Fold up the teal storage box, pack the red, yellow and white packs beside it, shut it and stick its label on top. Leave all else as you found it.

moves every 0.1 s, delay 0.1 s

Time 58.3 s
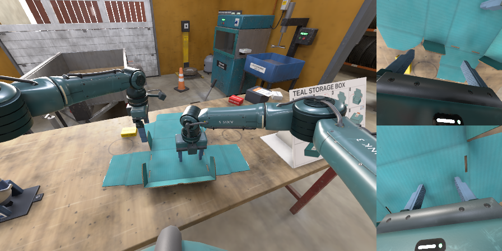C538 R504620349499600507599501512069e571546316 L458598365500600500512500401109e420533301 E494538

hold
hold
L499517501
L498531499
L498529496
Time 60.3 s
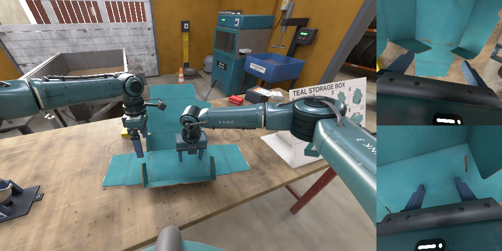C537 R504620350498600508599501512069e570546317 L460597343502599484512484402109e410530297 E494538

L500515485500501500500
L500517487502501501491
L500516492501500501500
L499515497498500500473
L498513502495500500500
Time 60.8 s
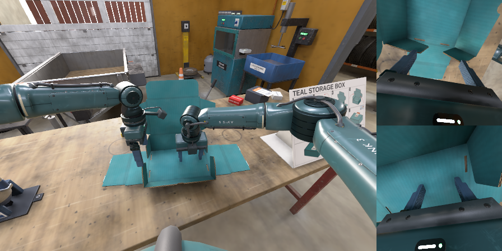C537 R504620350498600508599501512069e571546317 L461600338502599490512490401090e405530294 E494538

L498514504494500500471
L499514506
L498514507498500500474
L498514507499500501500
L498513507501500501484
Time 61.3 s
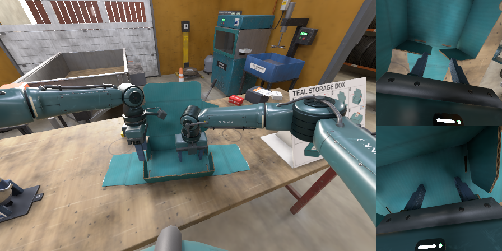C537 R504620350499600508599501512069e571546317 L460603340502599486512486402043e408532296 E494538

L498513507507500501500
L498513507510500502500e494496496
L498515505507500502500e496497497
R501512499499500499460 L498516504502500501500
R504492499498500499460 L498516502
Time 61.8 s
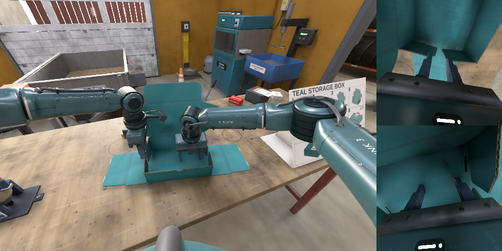C537 R504620350498600508599501512069e571547317 L460604342501600498512498401031e406531295 E494538

R508468499497500499460 L498516502
R513449502498501500460
R520448502498500500460
R534463503498500499460
R547477505498500499467
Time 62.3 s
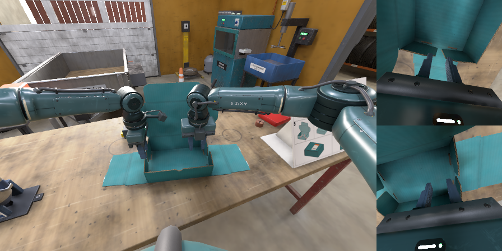C537 R514599349499600505599500512025e581536314 L460604342501600498512498401031e406531295 E494538

R556494506
R557505508498500500500e541499481
R556512508
R556515509498500499500
R554521509497500499500
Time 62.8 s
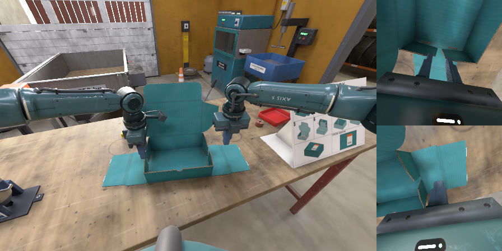C537 R543600352500600503599500512000e601536304 L460604342501600498512498401031e406531295 E494538

R550528509
R541537508
R531541506499500500500
R517528505
R505511503
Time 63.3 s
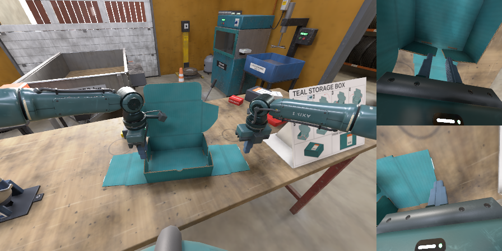C537 R563616354499600500599501512000e609543299 L460604342501600498512498401031e406531295 E494538

hold
R499502502
R500503502 L498516502499500501495
R501509502 L498518502
R502514502499499500500 L498520502
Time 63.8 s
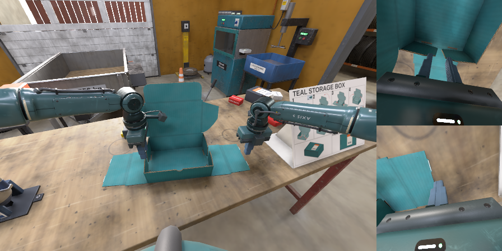C538 R563617354500600501599500512000e609544298 L460605342501600498512498401021e406531295 E494538

R501515501 L498517502
R498511501
R493507501
R489502501
R489500501
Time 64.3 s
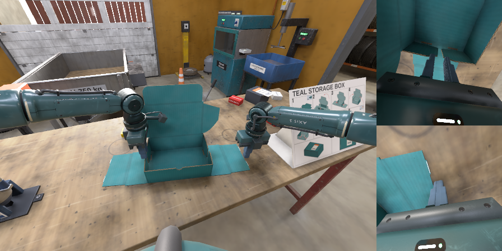C537 R562621354500600500599500513000e608546300 L460605342501600498512498401021e406531295 E494538

R494498501
R494494502500500503500
R493491502499500505500
R491489502499499510500
R489488501498499514500
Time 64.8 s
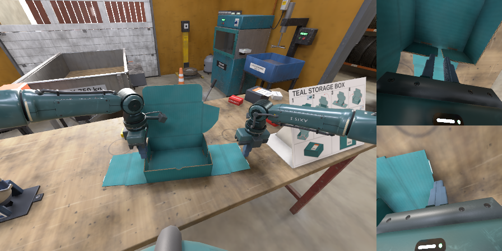C537 R561617354495600500599505512000e609545298 L460605342501600498512498401021e406531295 E494538

R487487500497500517500e509498492 L497517501498500501500
R487486500497500519500 L498517499
R484487500498500520500
R483491500498500519500
R481495500497499516500
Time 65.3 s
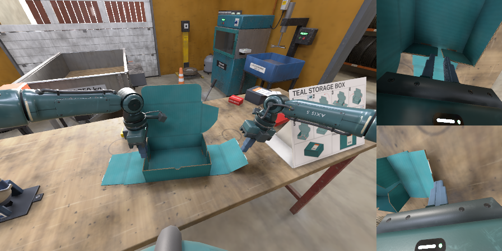C537 R556610353465593496593536511000e614546293 L460605343501600498512498401021e406531295 E494538

R480497499498499513515
R484491499499500509500
R487484499499500505530
R487482500
R486484501500500499529
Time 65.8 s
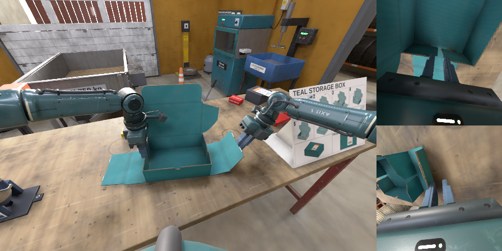C538 R549603352452588494587548511025e614546293 L460605343501600498512498401021e406531295 E494538

R483486500500500497500
R479488499500500495526
R476491499500500494500
R476495499501500493523
R476499499501499493500
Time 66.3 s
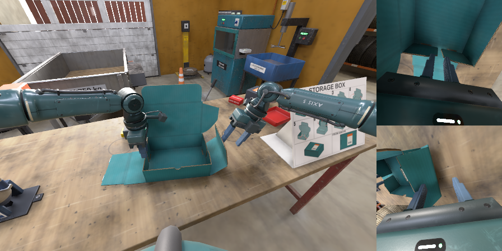C538 R539597351460592496591540511068e610542298 L461605343502600498512498401021e406531295 E494538

R476503499501499493520e484493515
R476509498e485496513
R475512498500500498493e485500511
R475515498
R474515498499500500478
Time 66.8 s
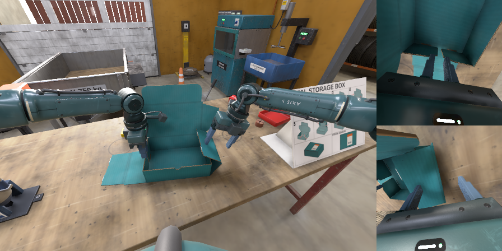C538 R526601349466594497593534512076e602541304 L461605343501600498512498401021e406531295 E494538

R477512498
R481508499
R489505500
hold
R499502502
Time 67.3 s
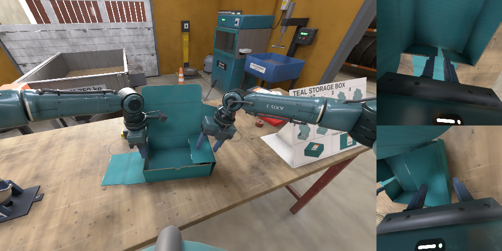C538 R519604348466594496593535512061e597543307 L461605343502600498512498401021e406531295 E494538

hold
R499501502500499499480
R497500502501500494500
R495500502501500488474
R496503502502500484500
R500506502502500484485
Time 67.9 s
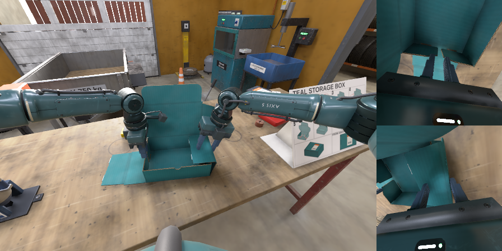C538 R517603348476597497596524512041e591540310 L461605343502600498512498401021e406531295 E494538

R502508503502500484500
R503510503502500484500
R504514503502500484500
R505518503501500487500
R504518503501500489500
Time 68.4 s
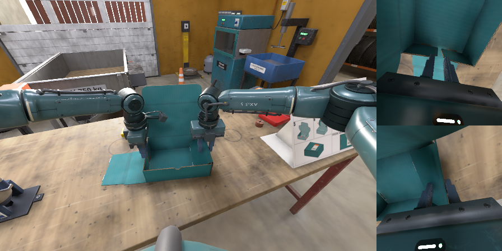C537 R518607348504600501599496513030e580537315 L461605343502600498512498401021e406531295 E494538

R504517502501500492503e486501504
R503516501500500495500
R503515502500500498466
R504512502
R508511503
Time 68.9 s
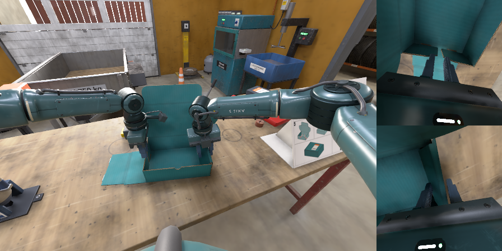C537 R518612349513599503598487513030e576538316 L461605343502600498512498401021e407531295 E494538

R511511503
R513512503
R512513503
R512514503500500494500
R513515503500500490500
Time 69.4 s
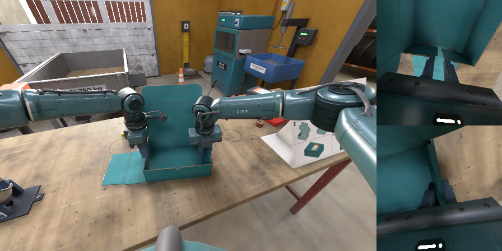C537 R519612349509600502599491513020e578538315 L461605343502600499512498401021e407531295 E494538

R514516503501500487500
R514517504501500485500
R515518504501500484500
R514518503501500484500
R511516503501500486500
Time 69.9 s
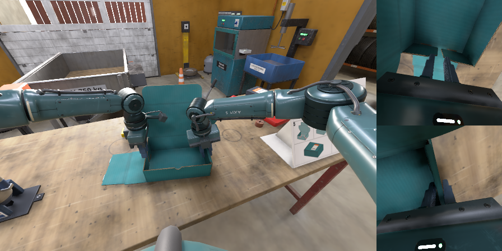C537 R521613349523597504596477512019e571537317 L461605343502600499512499401022e407531296 E494538

R511516503500500489500
hold
hold
R509516502499500500500
R507516502498499506500
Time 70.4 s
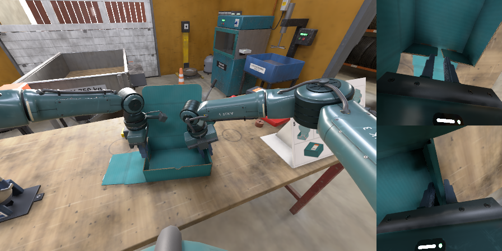C537 R521613349529596505595470511022e570537317 L461605343502600499512499401021e407531296 E494538

R506516502497499511500
R505515502497500512500 L497516499
R504515501497500512500 L497511499
R504514501497500511500 L496504498498498502478
R506514502498500505500 L491494495498487501500
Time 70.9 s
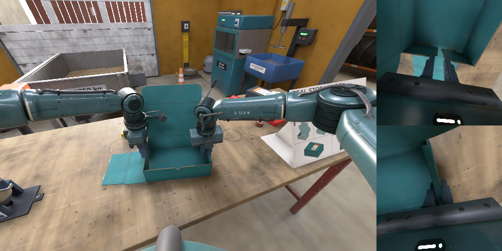C537 R519613349502600502599498513010e583540314 L460605343501600498512498401022e406531295 E494538

L485485492499475501500
L478483494500468501500e482486486
L473490495499467501500e482488485
L468499497499467501500
L466503497500467501500
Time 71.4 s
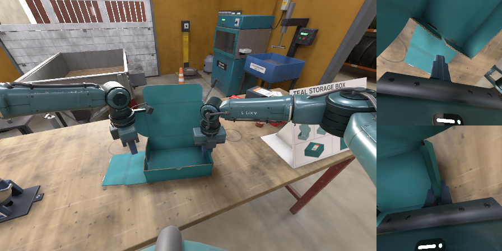C538 R520613349499600501599501512009e584540313 L450598338501600498557498418000e397526287 E494538

L465505498500467501500
L466507498500467501500
L467511499500468501500e484503485
L468515500500468501500e487503487
L470519501500467501500e489505489
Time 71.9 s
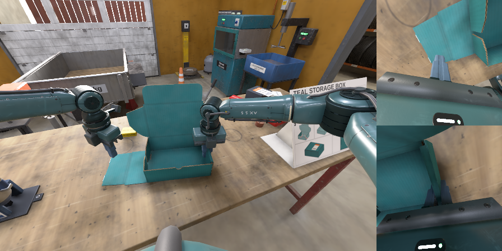C538 R520614349499600501599501512009e584540313 L432602336501600499593499464000e387528279 E494538

L473523502500468501500e491507491
L478531502500473500500
L483535502500480500500
L491524502500489501500
L497509502500496501500
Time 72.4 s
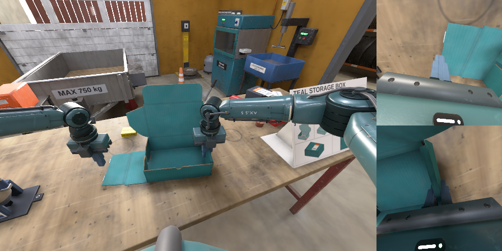C538 R520613349499600501599501512009e584540313 L419616336500600500599500512000e385533276 E494538

hold
hold
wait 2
L502500502
hold
hold
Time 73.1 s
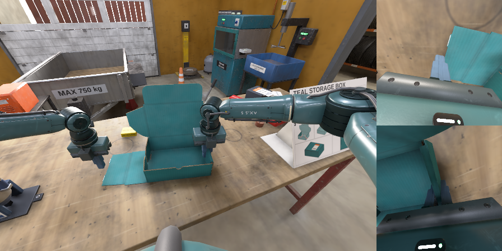C538 R520613349499600501599501512009e584540313 L419616337500600500599500513000e385533277 E494538

L501501501
hold
L500502501
L498508502
L497514502
L499515502
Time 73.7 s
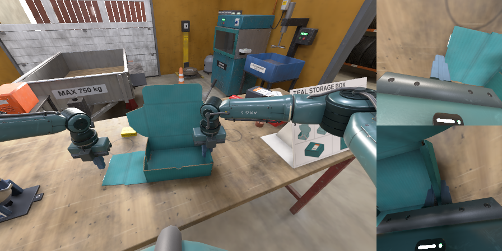C538 R520613349499600501599501513009e584540313 L419619336500600500599500513000e385534277 E494538

L502511502
L507506502
L511501502
L510499502
L505497502500501499500
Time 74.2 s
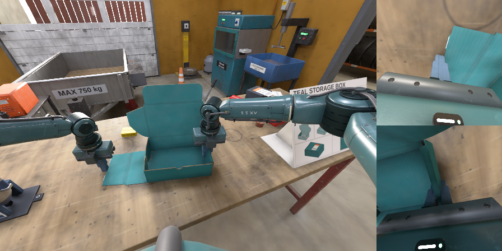C538 R521613349500600501599500513009e584540313 L421621337499600500599501513000e386535279 E494538

L504493503500501497500
L505491503500500495500
L506488503501500490500
L508486503502500486500e489499486
L511485502502500483500e489502486
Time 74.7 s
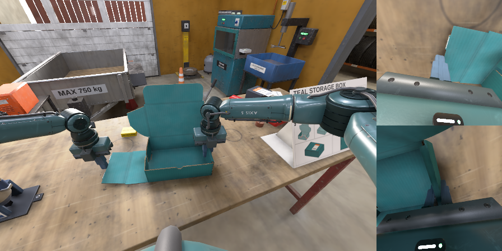C538 R521614349500600502599500512009e584540313 L422616337511599501599489513000e383535275 E494538

L514485503502501481500e490505487
L515488503502501481500
R502513499 L517490503502500482500
L518494503502500484500
L517496503502500486515
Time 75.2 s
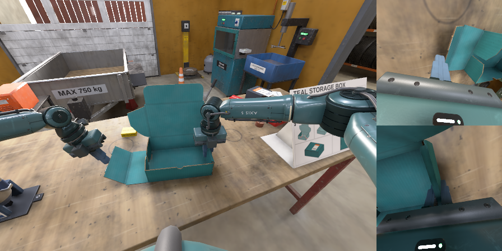C538 R521614349500600502599500512009e584540313 L428610338540592505591460511000e379538269 E494538

L514490503501500491500
L513484503500500495527
L513482503500500499500
L513484503500500501524
L517485503499501503500
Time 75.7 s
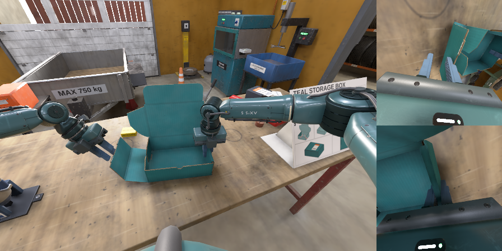C538 R521614349500600502599500512009e584540313 L434602338547588507587453511038e378538268 E494538

L521487503499501504522e509486512
L524491504499500506500
L525495504499500507522
L524500503499500508500
L523503503499500507519
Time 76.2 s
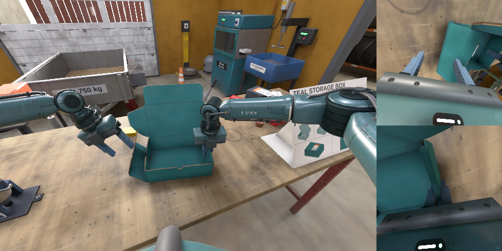C538 R521614349500600502599500512009e584540313 L445598340537593506592462512075e384531276 E494538

L524508503499501504500
L525511504499501502492
L526514504
L526514504499500500475
L523511504e514502513
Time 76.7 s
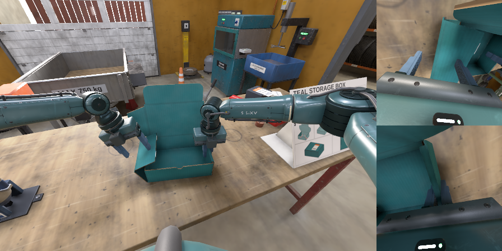C538 R521614349500600502599500512009e584540313 L459603341534594504593466512068e392532284 E494538

L518508503e512498510
L511505502e507500506
Le503499502
hold
hold
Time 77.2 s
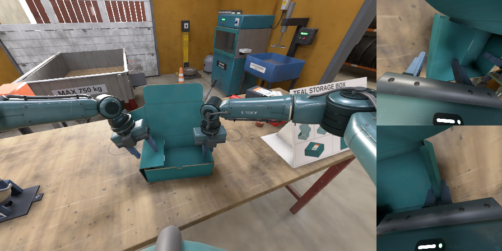C538 R521613349500600502599500512009e584540313 L464604342534594504593466512061e396531287 E494538

L503500502499501506480
L505499502499500512474
L504502502498500515500
L500506501498500516480
L497509501498500517500
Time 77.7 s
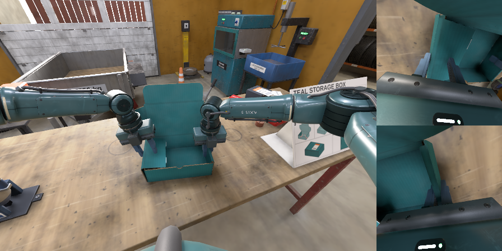C538 R521613349500600502599500512009e584540313 L465604342515599502598485512032e404526293 E494538

L497511501498500517500
L496515501497500515500
L496518501497500513500
L496518501498500511500
L496517501499500508503
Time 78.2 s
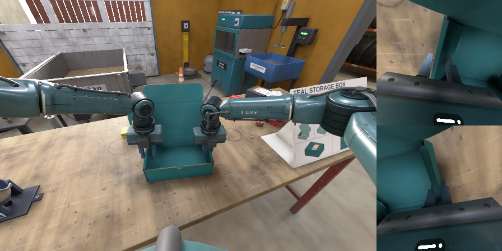C538 R520613349500600502599500512009e584540313 L464609342490600499599510512030e416525298 E494538

L496516501499500505500
L496515500499500502467
L496511500
L492509500
L489510500
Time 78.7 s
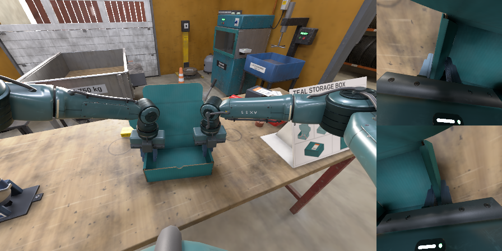C538 R520613349499600502599500512009e583540313 L463613342489599499599511512025e417528299 E494538

L488511500
L488511500
L488512500499500506500
L487513499499500509500e510499504
L487514499498500513500
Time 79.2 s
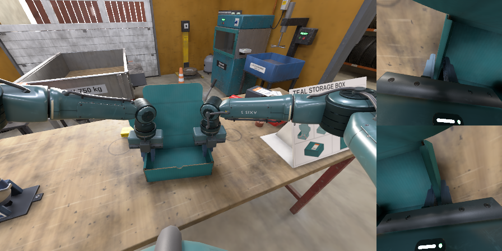C537 R520613350499600502599500512009e583540313 L463613342490599499599510512019e416527299 E494538

L486516499498500516500
L486517499498500516500
L489516499497500515500
L489516499497500514500
L489516499498500511500
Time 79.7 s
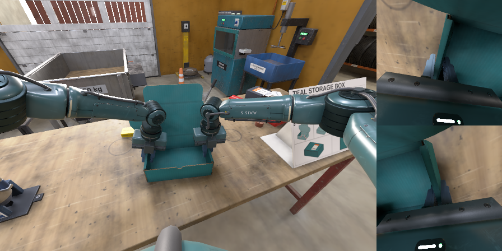C537 R520614350499600502599500512009e583541314 L461614342472596497595528512021e424527302 E494538

hold
hold
R501513500498500499515 L492515500498500502512
R500513500498500499525 L493514500499500499514
R500507501499500500500 L496509500500500493500
